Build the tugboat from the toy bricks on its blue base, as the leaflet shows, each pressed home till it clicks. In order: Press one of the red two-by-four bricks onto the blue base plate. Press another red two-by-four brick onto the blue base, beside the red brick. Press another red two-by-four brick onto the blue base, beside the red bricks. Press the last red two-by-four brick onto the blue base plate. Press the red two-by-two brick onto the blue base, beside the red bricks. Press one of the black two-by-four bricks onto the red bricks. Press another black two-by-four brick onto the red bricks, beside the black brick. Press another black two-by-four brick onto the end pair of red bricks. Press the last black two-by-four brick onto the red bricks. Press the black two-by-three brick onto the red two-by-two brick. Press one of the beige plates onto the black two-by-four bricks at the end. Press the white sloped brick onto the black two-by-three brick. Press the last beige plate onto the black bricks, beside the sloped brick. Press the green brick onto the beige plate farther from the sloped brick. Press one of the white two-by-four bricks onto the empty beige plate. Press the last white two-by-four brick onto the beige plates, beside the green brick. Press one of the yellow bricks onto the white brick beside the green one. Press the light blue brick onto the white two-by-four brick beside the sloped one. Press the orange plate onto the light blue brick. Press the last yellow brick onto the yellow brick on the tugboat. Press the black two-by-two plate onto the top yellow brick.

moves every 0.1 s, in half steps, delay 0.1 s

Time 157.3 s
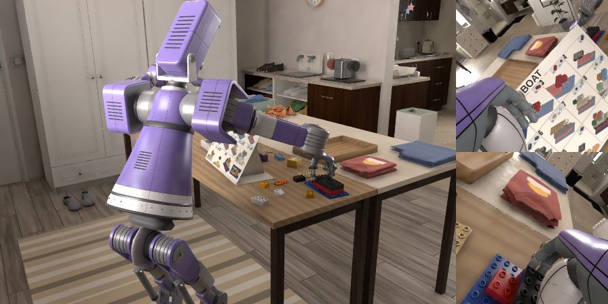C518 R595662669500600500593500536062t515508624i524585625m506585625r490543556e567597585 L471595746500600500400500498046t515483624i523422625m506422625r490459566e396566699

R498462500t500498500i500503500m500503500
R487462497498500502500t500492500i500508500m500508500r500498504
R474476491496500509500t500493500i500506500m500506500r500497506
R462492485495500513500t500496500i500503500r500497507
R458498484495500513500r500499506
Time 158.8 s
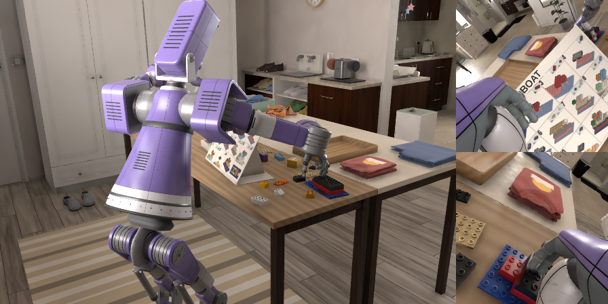C518 R586657666493600498593507536074t515501624i522589625m506591625r490540566e567596583 L471595746500600500400500498046t515483624i523422625m506422625r490459566e396566699

R496510493i503505500m500503501
R494502493i503505500
R495494497
R498488500
R502488502i500499500m500499499
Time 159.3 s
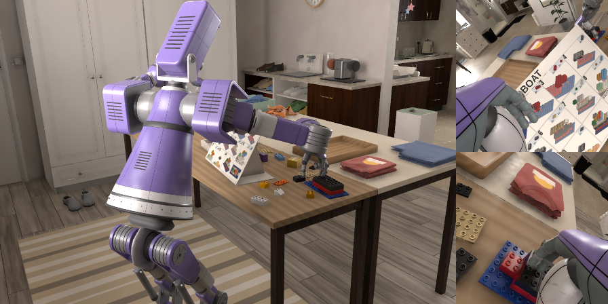C518 R584656665490599496593511536078t515501624i525595625m506594626r490540566e568594582 L471595746500600500400500498046t515483624i523422625m506422625r490459566e396566699

Ri499497500
R500498500
hold
R498498502500498500500t500503500i499496500m500497500
R498490509500492500500t500508500i500491500m500491500
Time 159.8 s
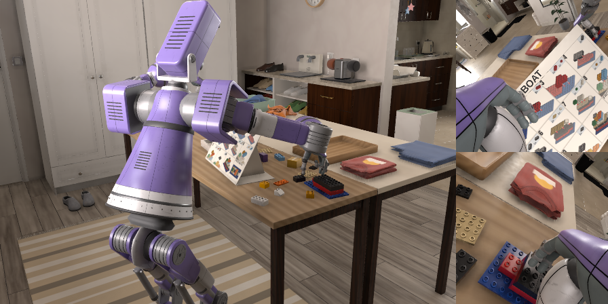C518 R584654665489599496593512536076t515501624i524592625m506592625r490540566e568593582 L471595746500600500400500498046t515483624i523422625m506422625r490459566e396566699

R493482518502482502500t500512500i500487500m500488500
R491484524504468501500t500511500i500494500m500489500
R489492527504456501500t500504500i500494500m500495500
R490498529504448501500t500503500m500497500
R488500531504446501500t500499500i500499500m500499500
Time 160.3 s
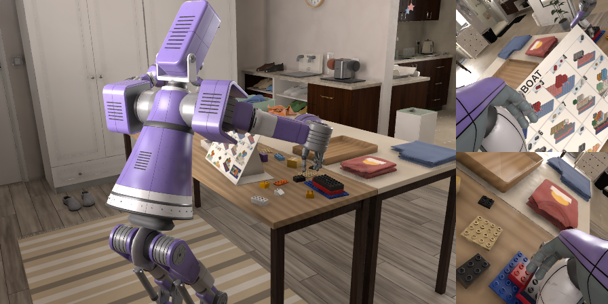C518 R582651670489599495580511559051t515513624i524580625m506579625r490540566e568592582 L471595746500600500400500498046t515483624i523422625m506422625r490459566e396566699

R488500531506446499500t500507499i499497500m500496499r500500499
R488502531506446499500t500501500i500499500m500499500r500500501
R490504531506446499500t500505500i500497500m500498500r500500499e500494512
R488504531506446499500t500499500i500501500m500501500r500500501
R488504529506446499500i500501500m500501500
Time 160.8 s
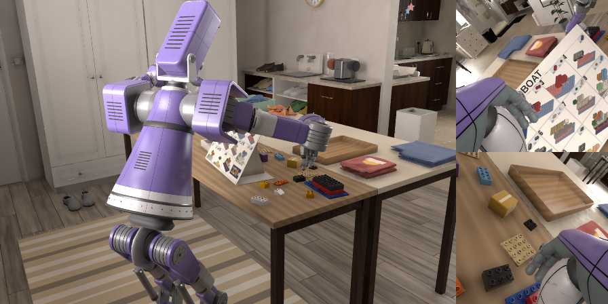C518 R580652679493600495542508591044t515517624i524576625m506576625r490540566e568591585 L471595746500600500400500498046t515483624i523422625m506422625r490459566e396566699

R488508529506446499500
R490510529505446497500
R489514527505448497500
R490520522507446496500
R491524518507448494500
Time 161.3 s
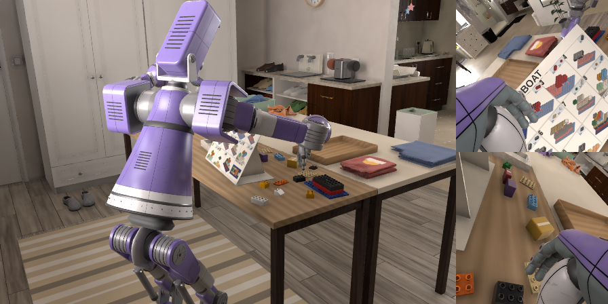C518 R577654686497600497495503600046t515516624i524578625m506577625r490540567e566595593 L471595746500600500400500498046t515483624i523422625m506422625r490459566e396566699

R496532509505460495500
R499534504504472497500
R500526500
R498510500500494500500
hold
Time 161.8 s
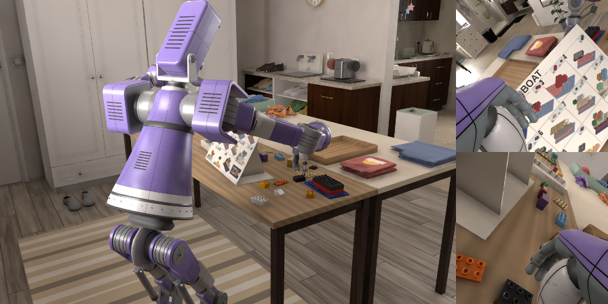C518 R576661688500600501468499595046t515516624i524578625m506577625r490540567e563599598 L471595746500600500400500498046t515483624i523422625m506422625r490459566e396566699

R500500500
R502502500
R500514500
R498526500
R498532498
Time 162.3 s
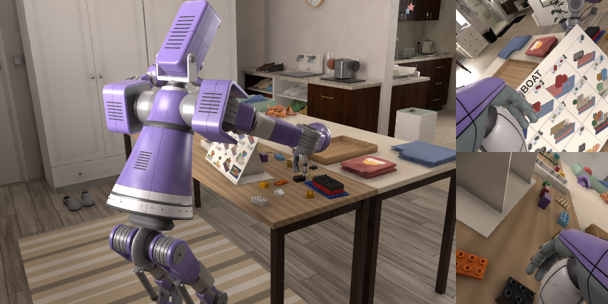C518 R576664688499600500467500595046t515516624i524578625m506577625r490540567e562600599 L471595746500600500400500498046t515483624i523422625m506422625r490459566e396566699

R500530498
R500518500
R500506502
hold
hold
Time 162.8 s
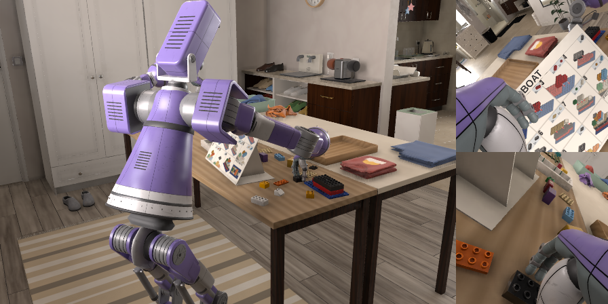C518 R575668688499600500467500595046t515516624i524578625m506577625r490540567e561602600 L471595746500600500400500498046t515483624i523422625m506422625r490459566e396566699

Rt500503500i500498500m500498500
Rt500508500i500492500m500492500
Rt500512500i500489500m500489500
Rt500511500i500489500m500489500
Rt500502500i500499500m500499500r500500499
Rt501515495i499494498m500494497r500500497
Rt503529489i498488496m499488494
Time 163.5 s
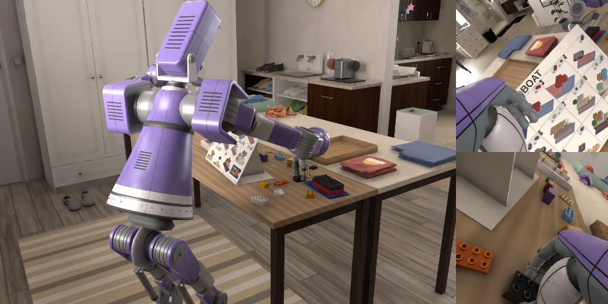C518 R575668688499600500467500595029t515524625i524569625m506569625r490540566e561602600 L471595746500600500400500498046t515483624i523422625m506422625r490459566e396566699

Rt504534486i498483495m499484493r500500497
R500496500r500500497
R500480500t503533486i498481494m500482493r500500497
R502462500500502498500r500500497
R502454500500518500500m499482493r500501497e521470475
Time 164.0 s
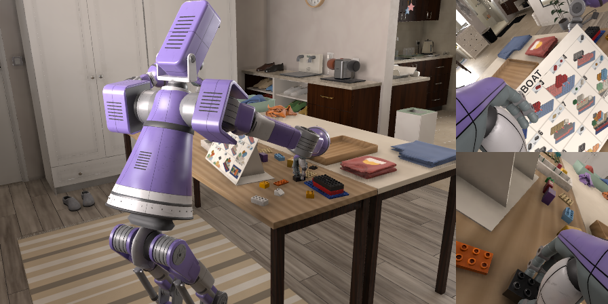C518 R576665688500600500468500595025t515528623i524568625m507568625r490540561e562600598 L471595746500600500400500498046t515483624i523422625m506422625r490459566e396566699

R504456497500536500500
R505460495500550500500t504532487r500501497
R509466492500554500500
R513468491500558502500
R516472489500558502500t503531488i498483495m499484494r500501499
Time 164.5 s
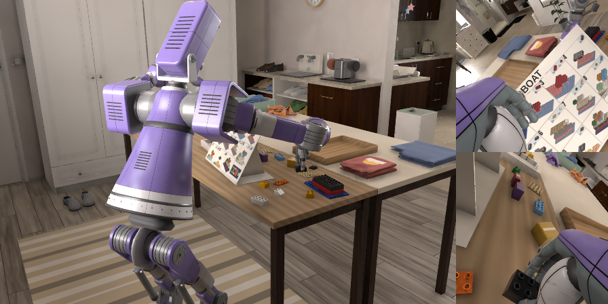C518 R577655687500600500505500600025t515527624i524568625m506568625r490541557e567593590 L471595746500600500400500498046t515483624i523422625m506422625r490459566e396566699

R521478485500558500500t503530489
R525482485500558500500i498484495r500502499
R529488482500558500500t503529489
R529492482500558500500m500485494
R529496480500558500500
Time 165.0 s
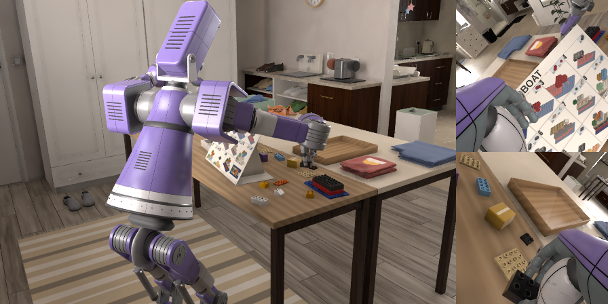C518 R584650683500600500555500584026t515527624i524568625m506567625r490544556e568593587 L471595746500600500400500498046t515483624i523422625m506422625r490459566e396566699

R529500480500558500500
R531504481500558500500
R527512482500556500500e492506522
R518524488500544500500e492508522
R511532494500530498500
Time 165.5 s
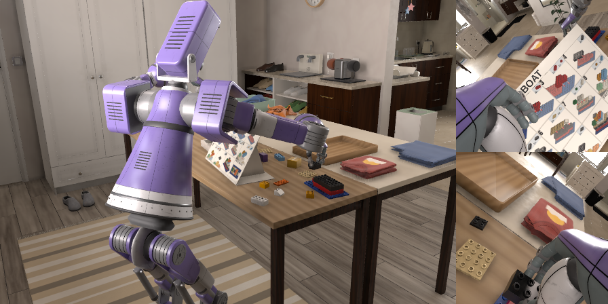C518 R591651678500600501589500546026t515527624i524568625m506568625r490544555e566595591 L471595746500600500400500498046t515483624i523422625m506422625r490459566e396566699

R504526497500514498500
R502508498500506500500
hold
hold
R500500502
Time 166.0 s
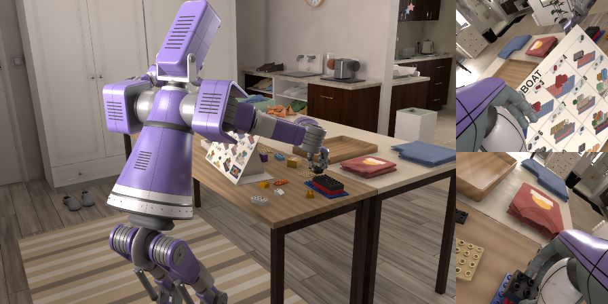C518 R592655677500600501593500536026t515527624i524568625m506568625r490544555e565596592 L471595746500600500400500498046t515483624i523422625m506422625r490459566e396566699

hold
hold
hold
R498504500502498498500
R496510501
R498516500
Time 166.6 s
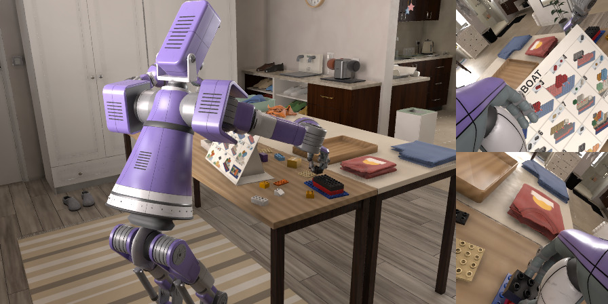C518 R592656677501600501593499537026t515527624i524568625m506568625r490544555e565597592 L471595746500600500400500498046t515483624i523422625m506422625r490459566e396566699

R500518500
R500518498
R502516498
R502512498
R500508500
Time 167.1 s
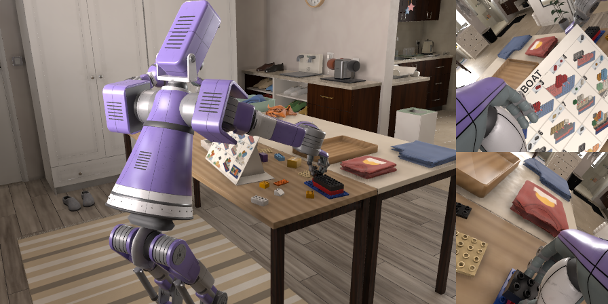C518 R592660677501600501593499537026t515527624i524568625m506568625r490544555e565599592 L471595746500600500400500498046t515483624i523422625m506422625r490459566e396566699

R500506500
R500508500
R502512500502500502500
R502516498505500505500
R502518498507500507500
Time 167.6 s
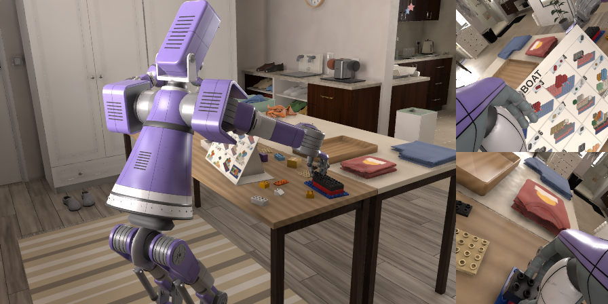C518 R592661677500600503593499537025t515527624i524567625m506567624r490544555e564599591 L471595746500600500400500498046t515483624i523422625m506422625r490459566e396566699

R501520496511500506500
R500516498509500504500
R500516498t504531488
R500512500496500499500t504532488i498484495
R498506500489500496500
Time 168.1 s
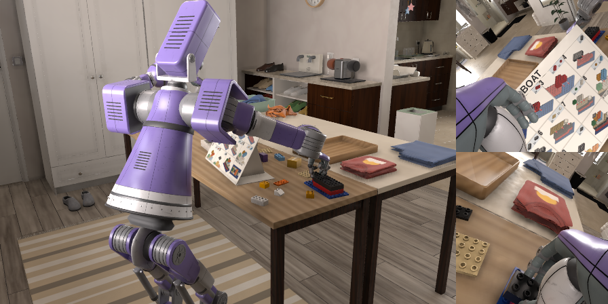C518 R592662677498600508593499537025t515527624i524567625m506567624r490544555e565600589 L471595746500600500400500498046t515483624i523422625m506422625r490459566e396566699

R498504500489500494500t504533487i498483495
R498504502491500496500
hold
hold
Rt503531488i498484495
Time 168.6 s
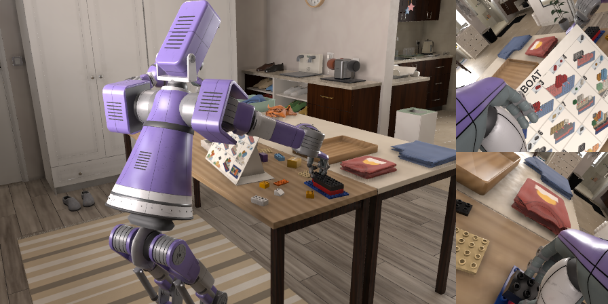C518 R592662677501600502593499537026t515526624i524568625m507568625r490544555e564600592 L471595746500600500400500498046t515483624i523422625m506422625r490459566e396566699

hold
Rt502524492i498488496m500489496
Rt501508498i499496499m500496499
R500502500t500499500i500501500m500501500
Rt500499500i500501500
R500498500t500499500i500502500m500502500
R500482500t500498500i500502500m500502500
R501464506500498498500t500494500i500506500m500506500r500499502
R508454531503492495500t500493500i500506500m500507500r500498505
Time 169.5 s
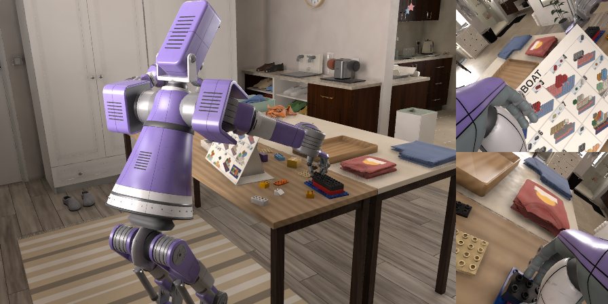C518 R592658677501600502593498538034t515522624i524572625m506572625r490543556e565598592 L471595746500600500400500498046t515483624i523422625m506422625r490459566e396566699

R514456560506486491500i500504500m500504500r500497506e496482540
R513472591507480484500t500498500r500498507
R499492606509476482500r500499505
R466512591509476482500
R442524563509480482500r500500502
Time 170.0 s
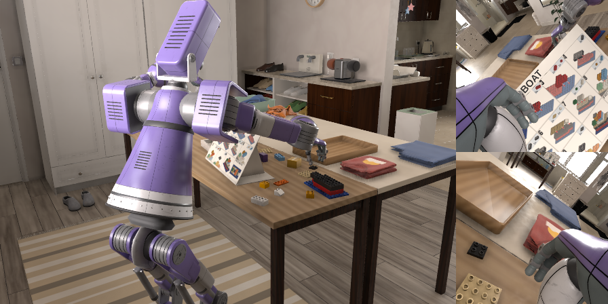C518 R592653699512599509584485553043t515517624i524576625m507576625r490540565e560598606 L471595746500600500400500498046t515483624i523422625m506422625r490459566e396566699

R452538532507486486500
R476544513505492493500
R494534501
hold
hold
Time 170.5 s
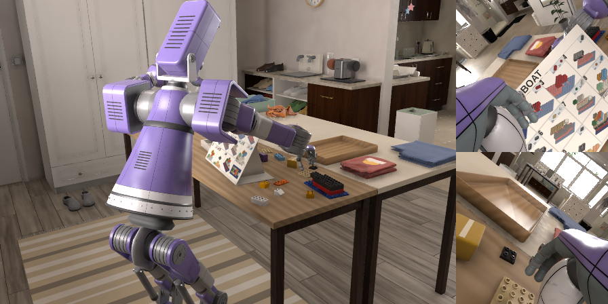C518 R586661704518597513579478558043t515517624i524576625m507576625r490540566e556603608 L471595746500600500400500498046t515483624i523422625m506422625r490459566e396566699

hold
Rt500499501i500502501
Rt500493502i498509502m499491497
Rt500483501i495519501m498475480
Rt500476499i493522499m499470460
Rt500478497i494520496m501480461
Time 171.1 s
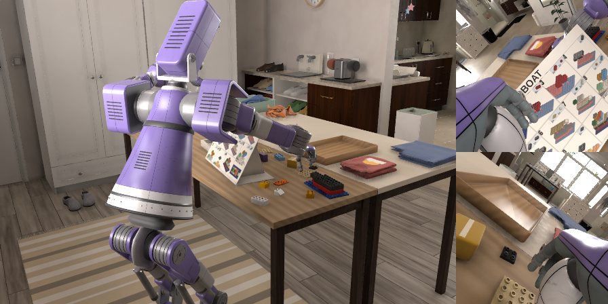C518 R586661704518597514579478558056t515501625i519595627m505550603r490540566e556603608 L471595746500600500400500498046t515483624i523422625m506422625r490459566e396566699

Ri496511497m501493475
Rm501499489
Rm501500494
Rm500500496
Rt500508502i500498501
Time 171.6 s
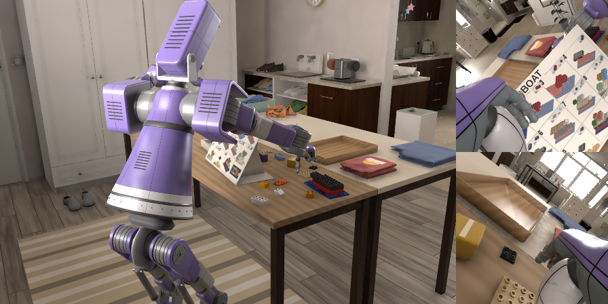C518 R586661704518597514579478558072t515488623i515606624m506544575r490540566e556603608 L471595746500600500400500498046t515483624i523422625m506422625r490459566e396566699

Rt500513502i500492502
Rt501515500i500489502
Rt500512495i500488500
Rt500510489i500489494
Rt501511484i500490489
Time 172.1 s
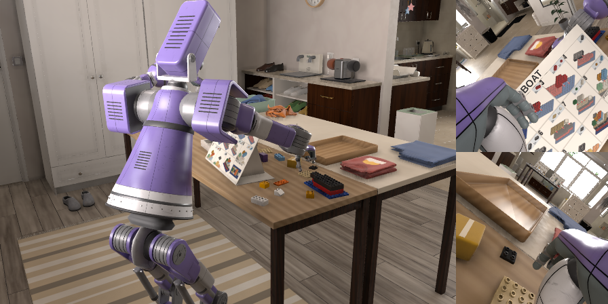C518 R586661704518597514579478558043t515508619i515589624m506543574r490540566e556603608 L471595746500600500400500498046t515483624i523422625m506422625r490459566e396566699

Rt500505491i501489484
Rt500505493i500496493
Ri500497493
Rt500504499i500498501
Rt500500499i500500498
Rt500502499i500498499
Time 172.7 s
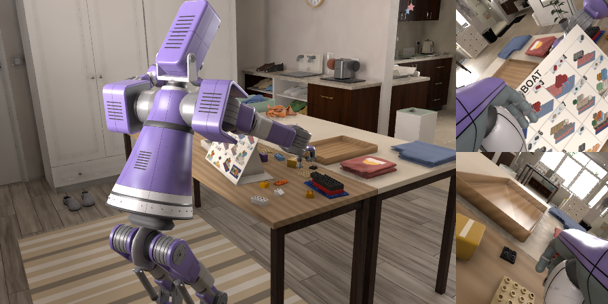C518 R586661704518597514579478558029t516517608i516578610m506543574r490540566e556603608 L471595746500600500400500498046t515483624i523422625m506422625r490459566e396566699

Rt500506498i500494497m500500497r500500497
Rt500499500i500500499m501500500r500500501
Ri500502499m500500501r500500501
hold
hold
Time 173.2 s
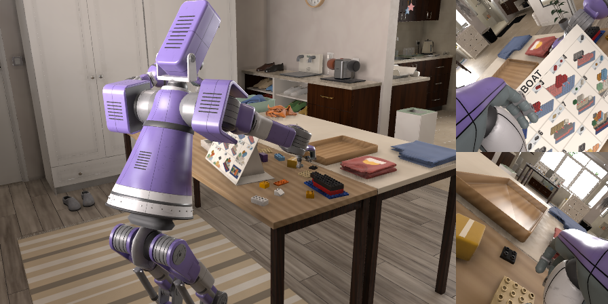C518 R586661704518597514579478558029t516516607i516578607m506543574r490540566e556603608 L471595746500600500400500498046t515483624i523422625m506422625r490459566e396566699

Ri503495503m500495500
Ri504494504m500499505
Ri504494504m499503509
Ri502494503m499503509
Ri501495503m499504509
Ri500498503m500505509
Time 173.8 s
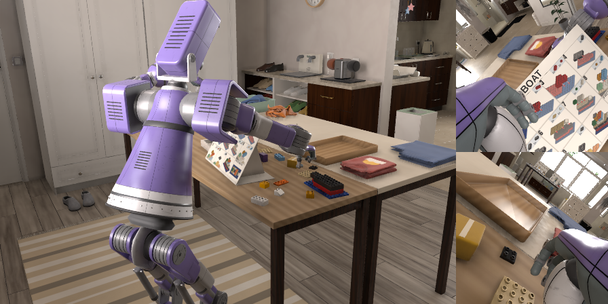C518 R586661704518597514579478558026t516516607i521570613m505544584r490540566e556603608 L471595746500600500400500498046t515483624i523422625m506422625r490459566e396566699

Ri500501503m500506509
Ri500503503m500507509
Ri500504503m500507508
Ri500504503m500508508
Ri500504503m500509508
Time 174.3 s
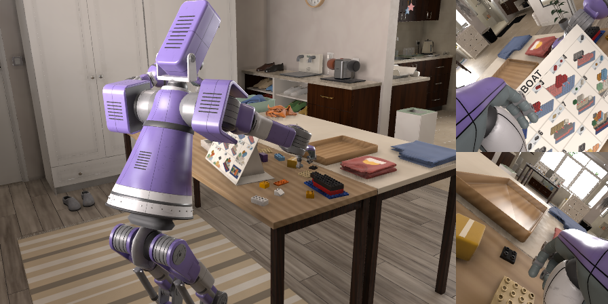C518 R586661704518597514579478558032t516516607i521572618m505554598r490540566e556603608 L471595746500600500400500498046t515483624i523422625m506422625r490459566e396566699

Ri500504503m500510507
Ri500504502m500510507
R500504500i500505502m500511506
R500506502i500505502m499512505e501496504
R500508502i500505502m499512505
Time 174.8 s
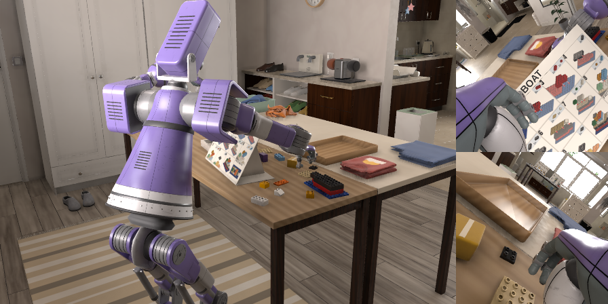C518 R586661704518597514579478558044t516516607i521580622m505570610r490540566e556603609 L471595746500600500400500498046t515483624i523422625m506422625r490459566e396566699

R500508500i500505502
R500510498i500505501m500506504
R500510500i500505501m500504503
R500508502i500505501m500504503
R498508500i500505501m500504503
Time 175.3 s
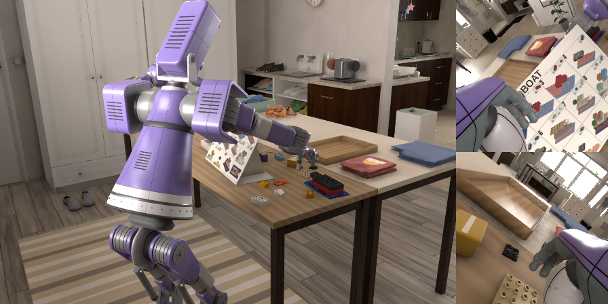C518 R586663704518597514579478558054t516516607i521588625m504582616r490540566e555604609 L471595746500600500400500498046t515483624i523422625m506422625r490459566e396566699

R500508500i500505501m500504503
R500508500i500506500m500504503
R500508502m500504503
R498508500m500504503
R498510500m500504502
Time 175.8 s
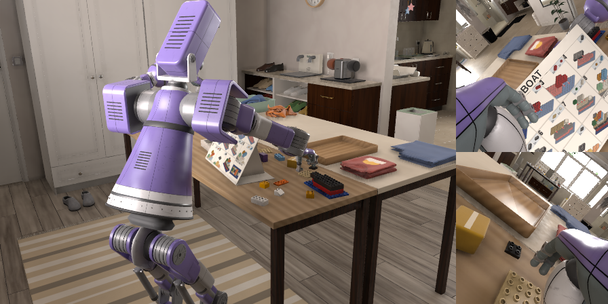C518 R586665704518597514579478558062t516516607i521596626m504589622r490540566e555605610 L471595746500600500400500498046t515483624i523422625m506422625r490459566e396566699

R500510500m500505502
R500510500m500505502
R500508500m500504502
R500508500m500503501
R500508500
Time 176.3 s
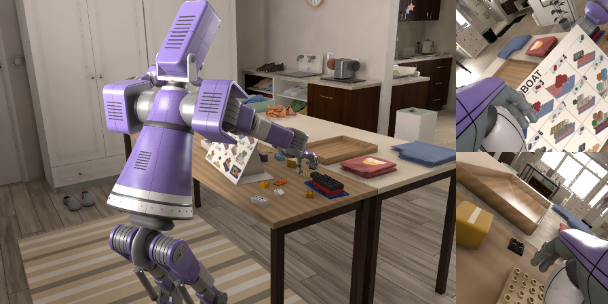C518 R585668704518597514579478558066t516516607i521597626m504596625r490540566e554606610 L471595746500600500400500498046t515483624i523422625m506422625r490459566e396566699

hold
hold
hold
R500508500
R500516500
R500518500
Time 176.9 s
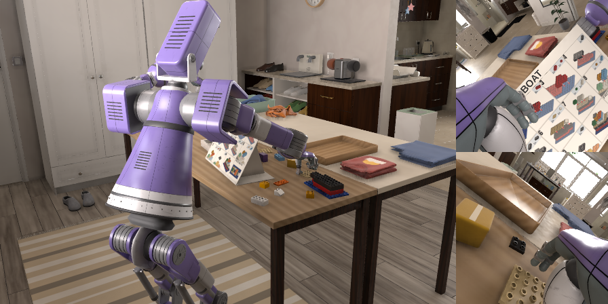C518 R585670704518597514579478558066t516516607i521597626m504597625r490540566e553607611 L471595746500600500400500498046t515483624i523422625m506422625r490459566e396566699

R500516500
hold
R500504500
hold
hold
Ri501496501m500496500
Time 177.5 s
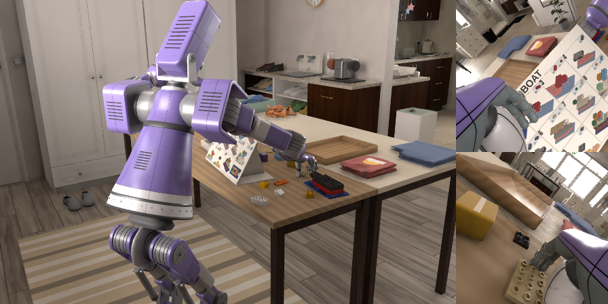C518 R585672704518597514579478558066t516516607i521597626m504597625r490540566e552607611 L471595746500600500400500498046t515483624i523422625m506422625r490459566e396566699

hold
Ri500496501m500496500
Ri500496501m500496500
Ri500496501m500496500
Ri500496501m499496500
Ri500496500m499496500
Rm499496500
Rm500496500
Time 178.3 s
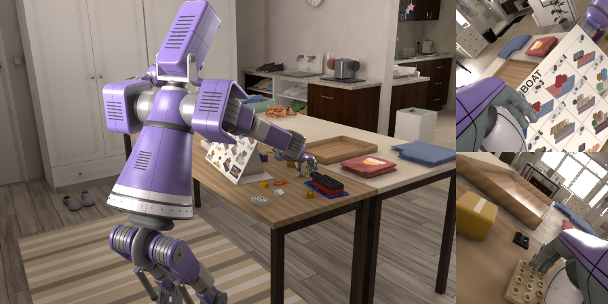C518 R585672704518597514578477558059t516516607i521590627m503590625r490540566e552607611 L471595746500600500400500498046t515483624i523422625m506422625r490459566e396566699

Ri500499500
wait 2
R500498500
R500492500m500497500
R500486500
R500480500i500498500
R500478500i500497500
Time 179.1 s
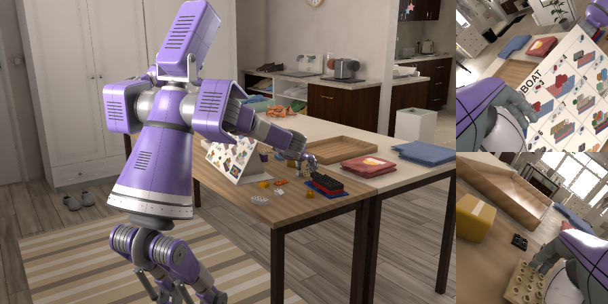C518 R585670704518597514579478558059t516515607i521590627m503589625r490540566e553607610 L471595746500600500400500498046t515483624i523422625m506422625r490459566e396566699

R500480500
R500488500m500497500
Rt500501499
hold
hold
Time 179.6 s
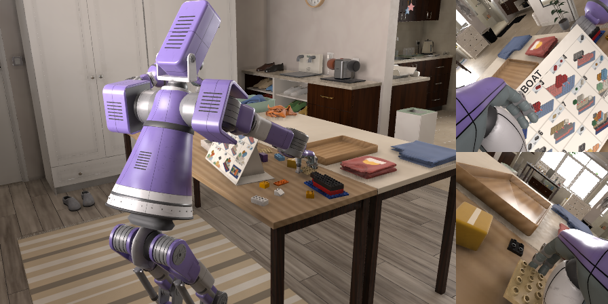C518 R585667704518597514579478558058t516515607i521589627m503589625r490540566e554606610 L471595746500600500400500498046t515483624i523422625m506422625r490459566e396566699

R500490502
R500480500
R502466500500502498500e514480497
R502454498
R511444485498506500500
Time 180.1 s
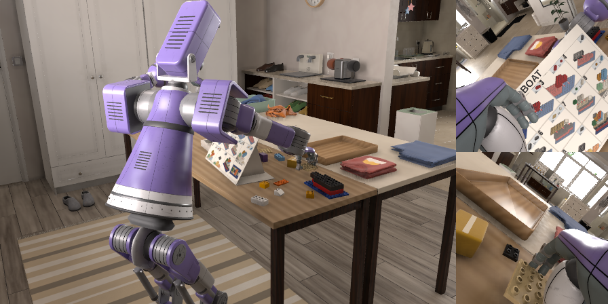C518 R586660704519597513579477557058t516515607i521589627m503589625r490540566e556602609 L471595746500600500400500498046t515483624i523422625m506422625r490459566e396566699

R525442470496508501500
R539454453498510500500
R551472439498510500500
R552486426496510499500
R547494421496510499500e526482437
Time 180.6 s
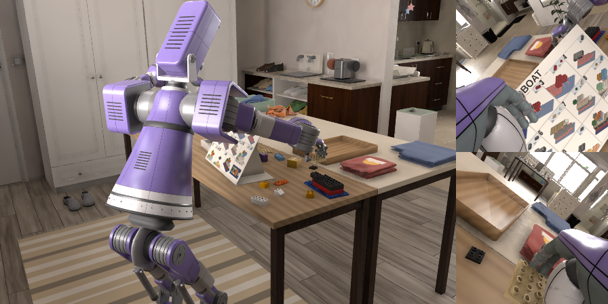C518 R596650691520597510583478551058t516515607i521589627m503589625r490540566e563598598 L471595746500600500400500498046t515483624i523422625m506422625r490459566e396566699

R538498415498510498500
R527498411498510500500
R514500407496510501500
R504498409498510498500
R500502408498512498500
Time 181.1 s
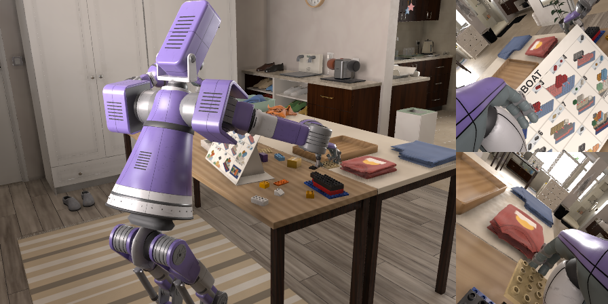C518 R602649667522597506587478543058t516515607i521589627m503589625r490540566e568593578 L471595746500600500400500498046t515483624i523422625m506422625r490459566e396566699

R496510413496510501500
R497520427496508501500
R498530449498506498500e500490469
R498534472
R498532490
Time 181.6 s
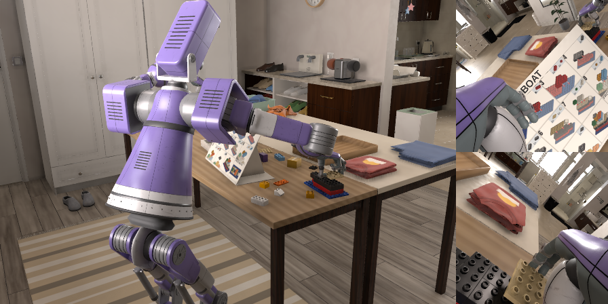C518 R601655650523597503590478538058t516515607i521589627m503589625r490540566e569591567 L471595746500600500400500498046t515483624i523422625m506422625r490459566e396566699

R500522498
hold
hold
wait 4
R498504500496500499500
R498510500493500497500
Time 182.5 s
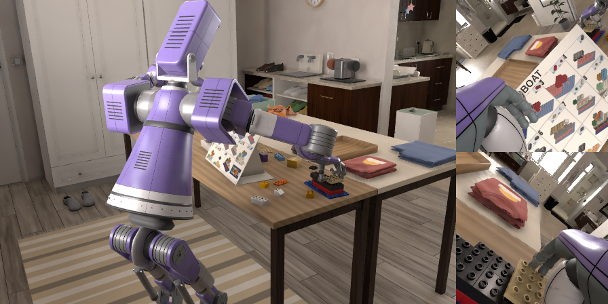C518 R601658650523597502590478538058t516515607i521589627m503589625r490540566e568592568 L471595746500600500400500498046t515483624i523422625m506422625r490459566e396566699

R498510500495500497500
R500508500
R502508500
R500508500
hold
